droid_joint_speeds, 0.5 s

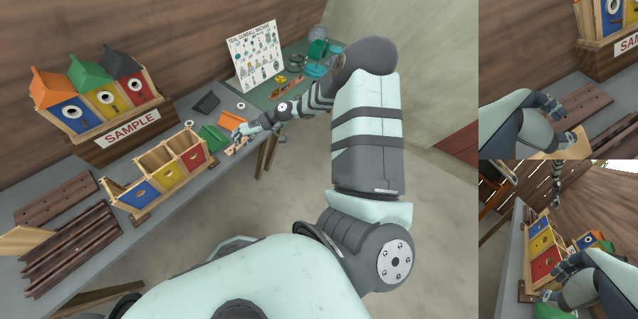R joints 125 22 -12 98 -60 -24 -76, 480 -168 963, 8 33 -94, 19 92 34, 24, tips 13 21 104, 18 58 106, 3 58 105, -10 58 102. L joints 128 60 -44 53 -59 -23 6, 437 630 962, 18 -42 -89, -92 -40 0, 28, tips 12 -19 105, 20 -59 105, 5 -60 105, -9 -33 55. Torso joints 748. Base. Camera 117 -23 1468, 50 -19 -85, -35 -94 0

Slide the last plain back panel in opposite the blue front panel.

[0.00, 0.00, 0.00, 0.00, 0.00, 0.00, 0.00, 0.70, 0.000, 0.000, 0.000, 0.000, 0.000, 0.000, 0.000, 0.000, 0.000, 0.000, 0.000, 0.000, -0.36, 0.33, 0.69, -0.47, 0.15, -0.42, -0.09, 0.66, 0.000, 0.000, 0.000, 0.000, 0.000, 0.000, 0.000, 0.000, 0.000, 0.000, 0.000, 0.000, 0.000, 0.000, 0.000, 0.000]
